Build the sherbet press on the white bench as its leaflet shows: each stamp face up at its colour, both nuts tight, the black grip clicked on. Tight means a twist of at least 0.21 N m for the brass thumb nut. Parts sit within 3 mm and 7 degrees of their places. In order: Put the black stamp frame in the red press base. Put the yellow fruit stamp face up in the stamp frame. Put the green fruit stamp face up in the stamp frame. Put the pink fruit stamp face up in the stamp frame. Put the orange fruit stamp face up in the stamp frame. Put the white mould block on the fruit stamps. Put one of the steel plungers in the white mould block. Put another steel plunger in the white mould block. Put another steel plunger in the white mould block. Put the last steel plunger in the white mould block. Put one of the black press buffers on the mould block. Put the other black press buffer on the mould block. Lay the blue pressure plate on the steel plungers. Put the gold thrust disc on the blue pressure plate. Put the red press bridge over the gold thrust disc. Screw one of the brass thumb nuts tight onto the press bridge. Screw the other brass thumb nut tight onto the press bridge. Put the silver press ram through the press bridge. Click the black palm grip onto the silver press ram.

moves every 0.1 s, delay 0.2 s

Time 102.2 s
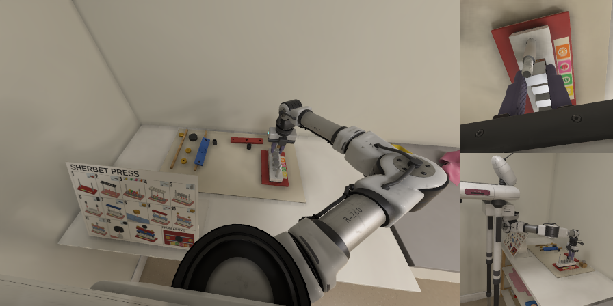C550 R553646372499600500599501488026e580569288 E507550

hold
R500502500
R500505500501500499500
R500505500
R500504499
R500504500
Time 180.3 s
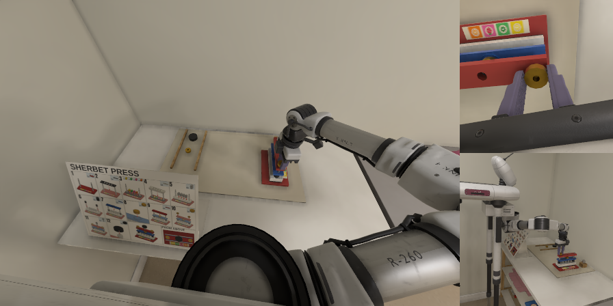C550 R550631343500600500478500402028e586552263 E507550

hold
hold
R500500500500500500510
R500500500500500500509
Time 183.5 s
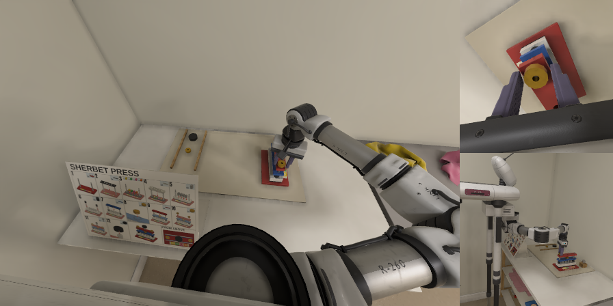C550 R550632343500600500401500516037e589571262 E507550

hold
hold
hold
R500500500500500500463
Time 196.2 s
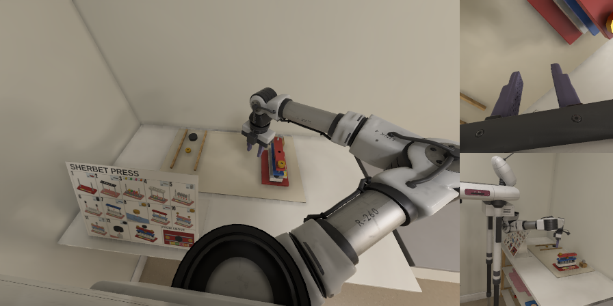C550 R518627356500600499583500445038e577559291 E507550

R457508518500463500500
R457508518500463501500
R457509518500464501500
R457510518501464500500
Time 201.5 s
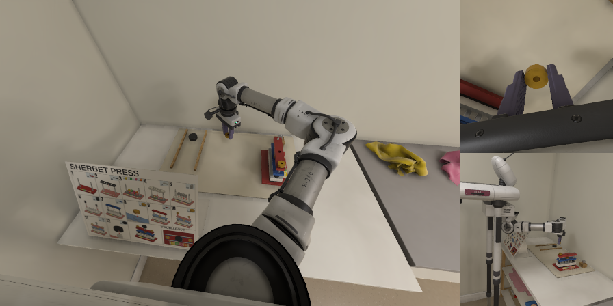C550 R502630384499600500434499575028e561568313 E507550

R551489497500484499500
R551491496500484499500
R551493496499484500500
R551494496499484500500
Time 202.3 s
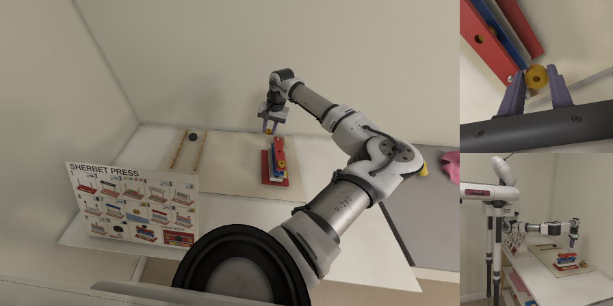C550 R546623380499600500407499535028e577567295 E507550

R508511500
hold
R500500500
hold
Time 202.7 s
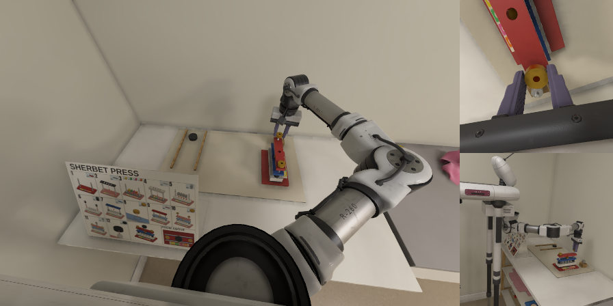C550 R554627380499600500404499528028e578570293 E507550

hold
R499502500
R499504500
R500505500
R500504500
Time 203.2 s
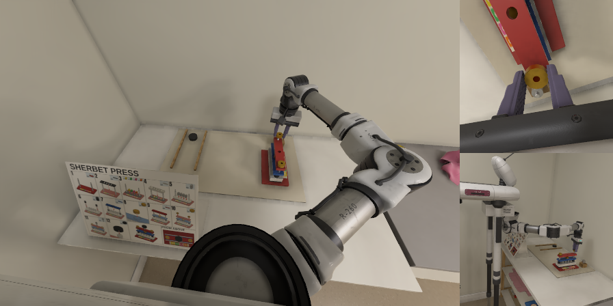C550 R554628380499600500404500528028e578570293 E507550

R500504500
R500504500
R500503500
hold
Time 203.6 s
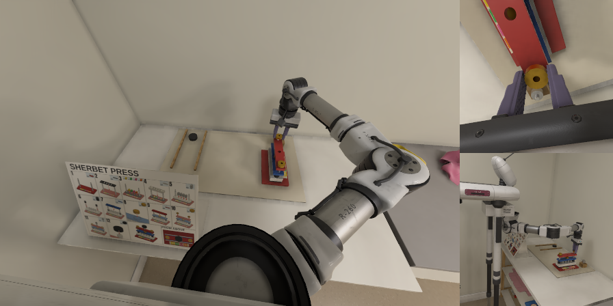C550 R554630380499600500404499528028e578571293 E507550

hold
R500501499500523500500
R500501499500547500500
R500501499500556500500e500501501
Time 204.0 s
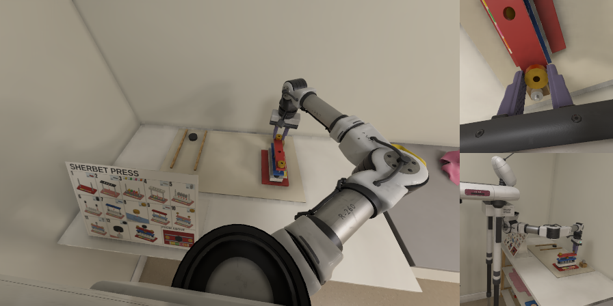C550 R554630380500600500409500541028e578571293 E507550

R500501499500557500500
R500501499500557500500
R500501499500557500500
R500501499500557500500
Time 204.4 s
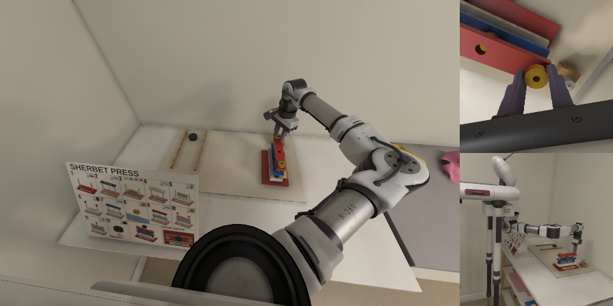C550 R554630380500600500470500595028e578571293 E507550

R500501499499557500500
R500501499499557500500
R500501499500557500500
R500501499500556500500
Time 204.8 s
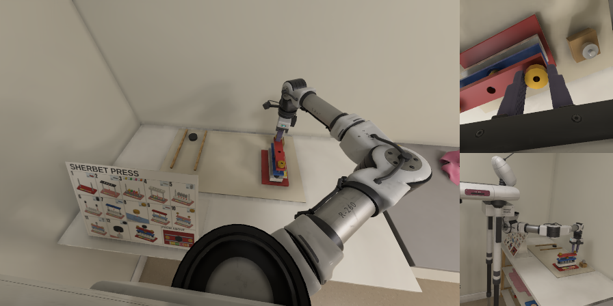C550 R554630380500600500552500586028e578569293 E507550

R500501499500556501500
R500501499500557501500
R500501499499557500500
R500501499499557501500
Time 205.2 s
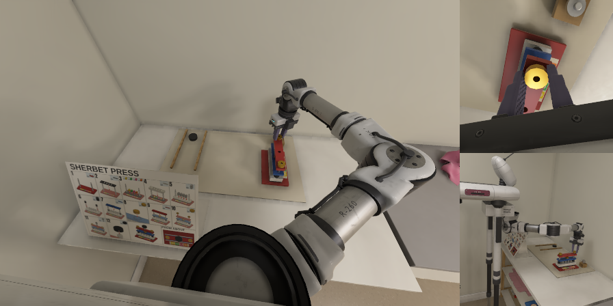C550 R554630380500600501598500518028e577567293 E507550

R500501499500557501500
R500501499500557500500
R500501499499557501500
R500501499500556501500
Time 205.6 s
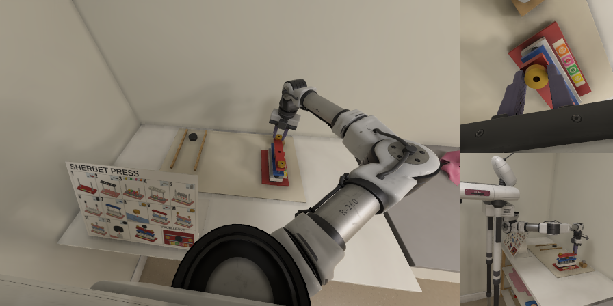C550 R554630380500600501578500437028e577564293 E507550

R500501499500556500500
R500501499500557500500
R500501499500557501500
R500501499500556501500e499496501
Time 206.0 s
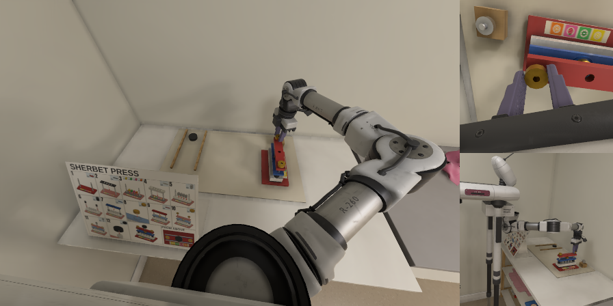C550 R554631380500600501504501400028e576561293 E507550

R500501499500552500500
R500501499500533500500
hold
hold
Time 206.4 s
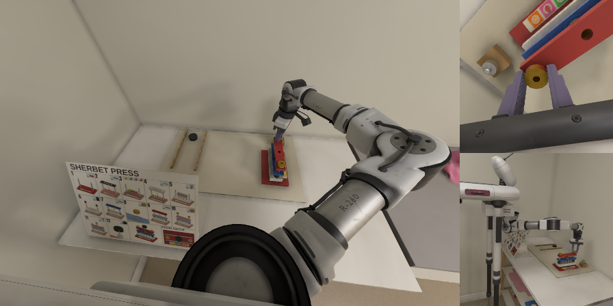C550 R554631380500600501438500421028e576558293 E507550

hold
R500500500500500500500
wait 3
R500500500500500500510
R500500500500500500509
hold
hold
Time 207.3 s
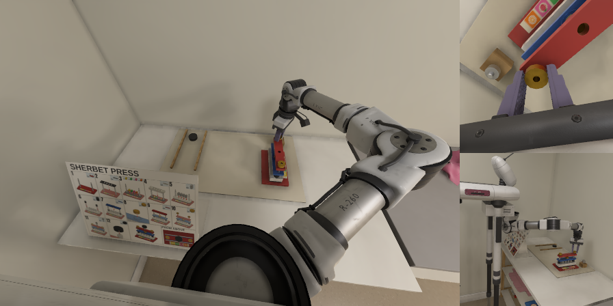C550 R554631380500600501437500423030e575558293 E507550

R500500500500490500500
R500501500500468500500
R500501499500450500500
R500501500500444500500
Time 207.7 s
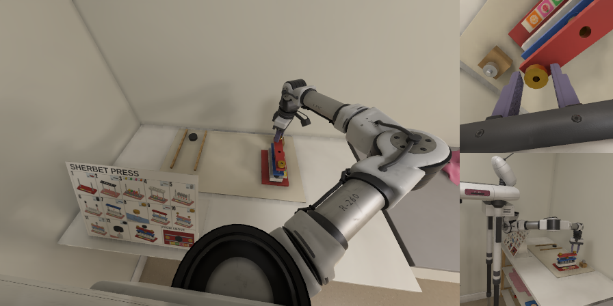C550 R554631380500600500455500411037e576559293 E507550

R500500500500443500500
R500500500500442500500
R500500500500442500500
R500500500500443500500
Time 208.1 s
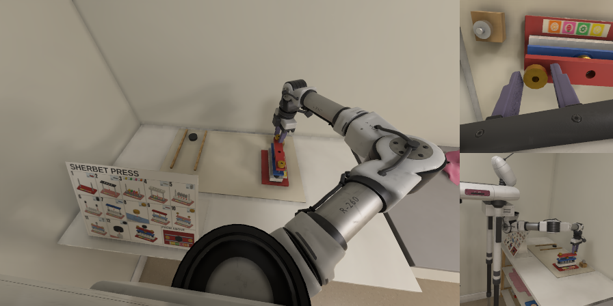C550 R554631380499600500539500408037e577563293 E507550

R500500500500443500500
R500500500501442500500
R500500500501442500500
R500500500500442500500
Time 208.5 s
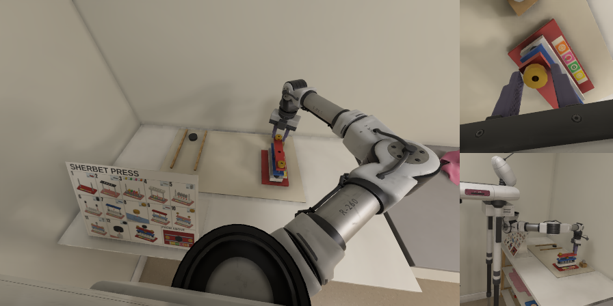C550 R554631380499600500595501470037e577565293 E507550

R500500500500443499500
R500500500500443500500
R500500500500442500500
R500500501500442500500
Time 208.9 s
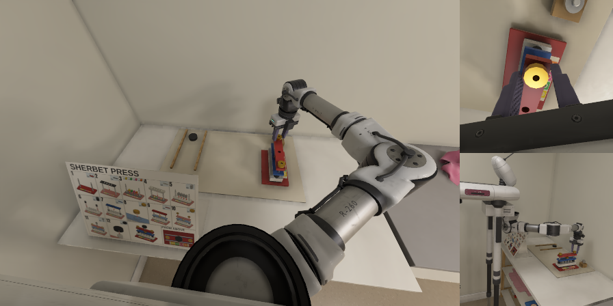C550 R554631380499600500584501554037e577567293 E507550

R500501500500443500500
R500501500500443500500
R500500500500442500500
R500499500500442500500e501507499
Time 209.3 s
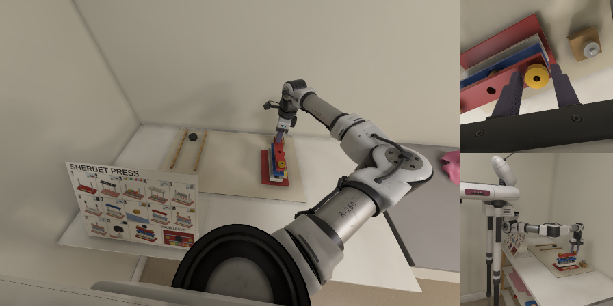C550 R554631380500600500513500599037e578569293 E507550

R500500500500442500500
R500501500500443500500
R500500500500443500500
R500500500500442500500
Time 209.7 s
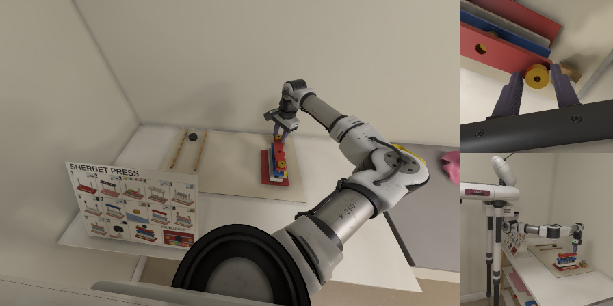C550 R554631380500600500432500574037e578571293 E507550

R500500500500451500500
R500500500500474500500
hold
R499500500500499500500
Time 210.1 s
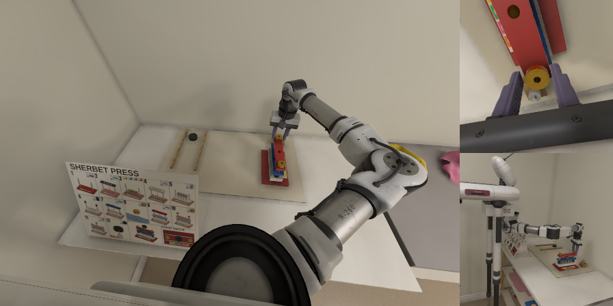C550 R554631380500600500401500516037e578572293 E507550

hold
hold
R500500500500501500463
hold
hold
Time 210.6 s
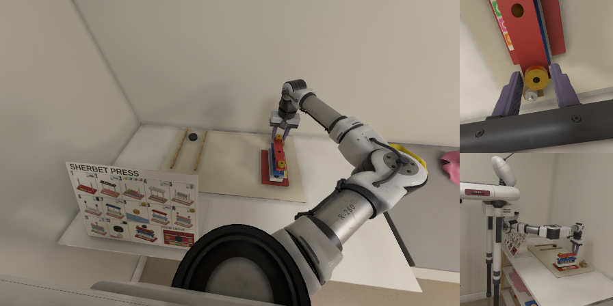C550 R554631380500600500401500515037e578572293 E507550

hold
hold
hold
R500500500500509500500
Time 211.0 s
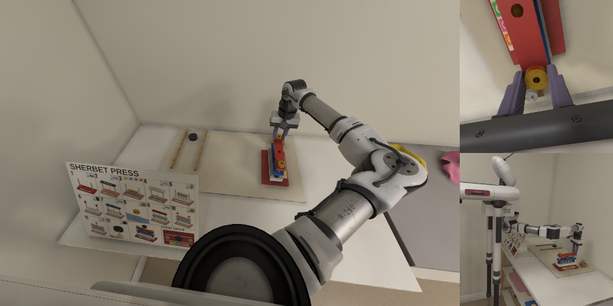C550 R554631380500600500401500516028e578572293 E507550

R500500500500531500500
R500500500500549500500
R500500500500556500500
R501500500500558500500
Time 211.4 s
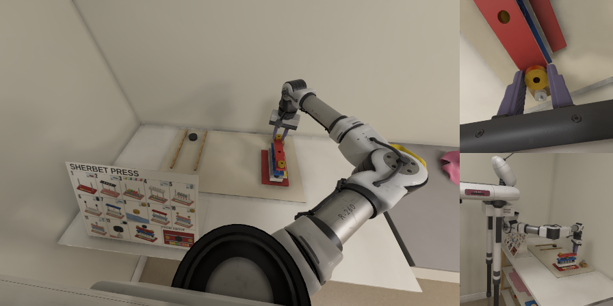C550 R554631380500600500416500554028e578571293 E507550

R501500500500558500500
R501500500500558500500
R501500500500558500500
R501500499500558500500
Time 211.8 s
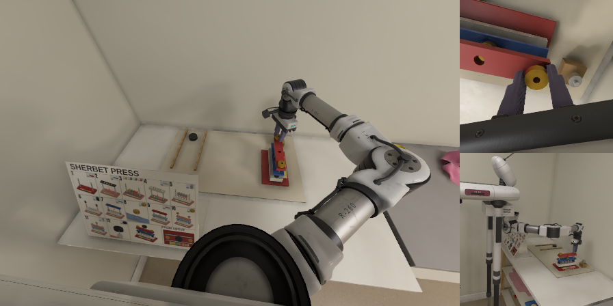C550 R554631380500600500488500599028e578570293 E507550

R501500499500558500500
R501500499500558500500e500498500
R501500499500557500500
R501500498500557500500
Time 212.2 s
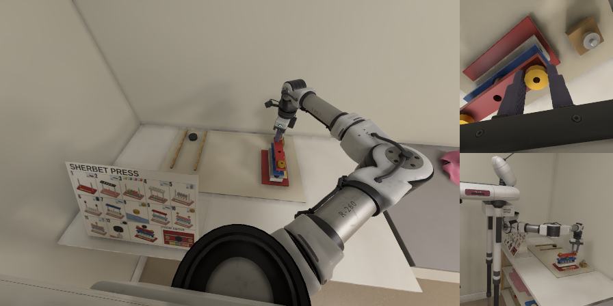C550 R554631380500600500568500573028e577568293 E507550

R501500498500558500500
R501500498500558501500
R500500498500558501500
R500500498499558500500
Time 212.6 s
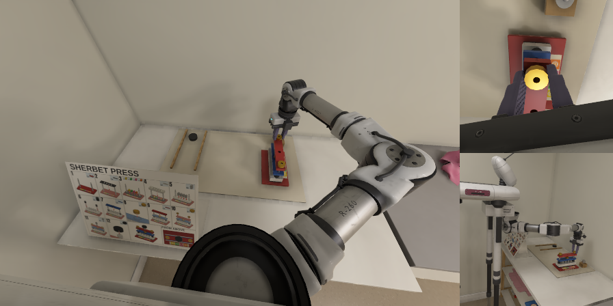C550 R554631380500600501600500495028e577566293 E507550

R500500498499558501500
R500500498499557501500
R500500498499557501500
R499500498500558501500
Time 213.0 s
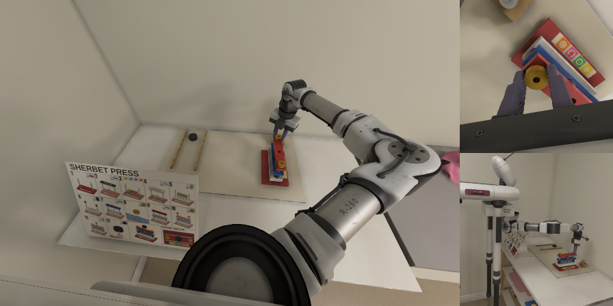C550 R554631380500600501560501420028e577563293 E507550

R499500499500558500500e499495500
R499500499500558501500
R499500499500558501500
R499500499500548500500
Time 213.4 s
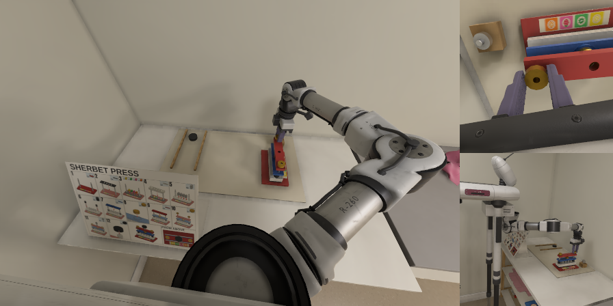C550 R554631380500600501477501403028e576561293 E507550

R499500500500526500500
hold
hold
R500500500500500501510
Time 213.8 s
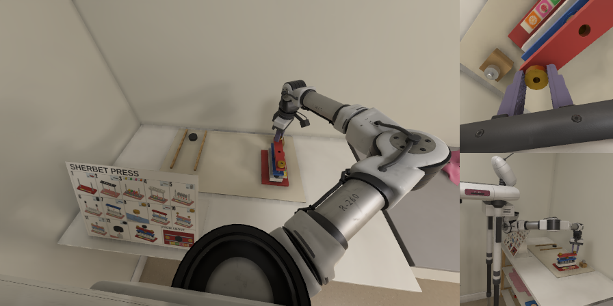C550 R554631380500600501437501422028e576559293 E507550

R500500500500500501509
hold
hold
hold
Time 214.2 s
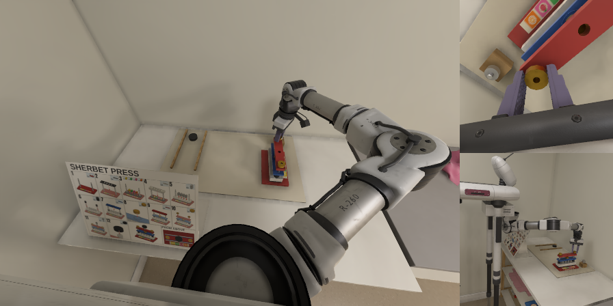C550 R554631380500600501437500422032e576559293 E507550

hold
R500500500500498500500
R500500500500480500500
R500500500500458500500
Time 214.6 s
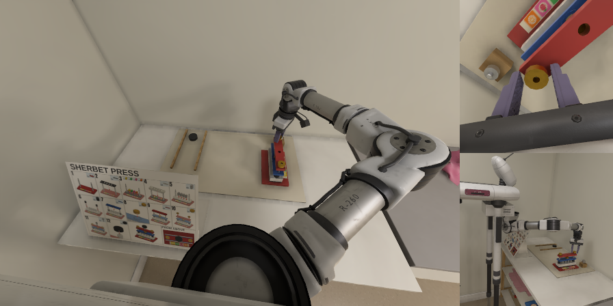C550 R554631380499600501438500422037e576559293 E507550

R500500500500446499500
R500500500500443499500
R500500500500442500500
R500500500500442500500
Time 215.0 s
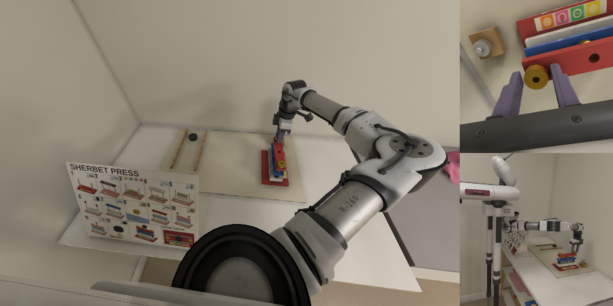C550 R554631380500600500507500400037e576562293 E507550

R500500500500442500500
R500500500500442500500
R500500500500443500500
R500500500500443500500
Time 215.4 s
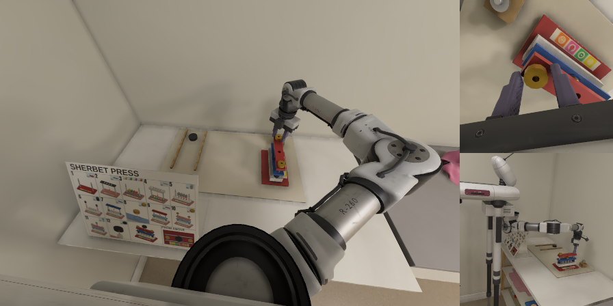C550 R554631380499600500581500441037e577565293 E507550

R500500500500442500500
R500500500501442500500
R500500500501443500500e502509499
R500500500500443500500
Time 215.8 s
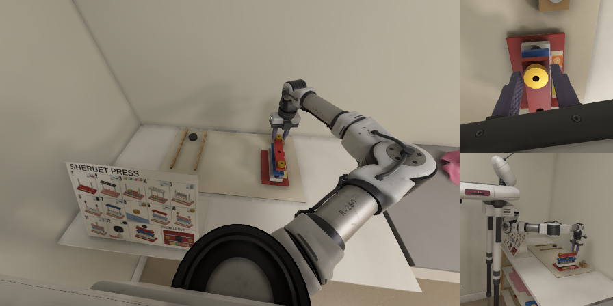C550 R554631380499600500597501524037e577567293 E507550

R499501500500442500500
R500500500500442500500
R500500500500442500500
R500500500500443500500
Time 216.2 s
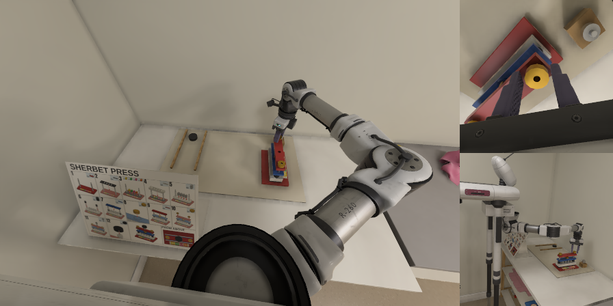C550 R554631380499600500544500590037e578570293 E507550

R500500500500443500500
R500500500500442500500
R500500500500442500500
R500500500500442500500
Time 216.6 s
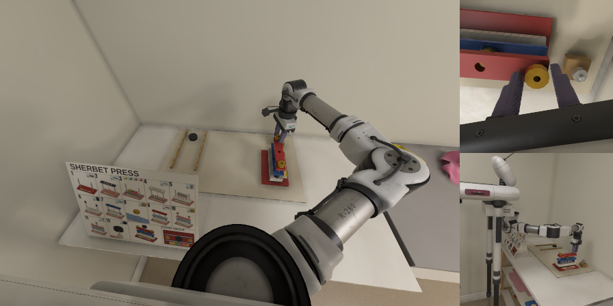C550 R554631380500600500459500591037e578571293 E507550

R500500500500443500500
R500500500500444500500
R500500500501462500500
R500500500501485500500
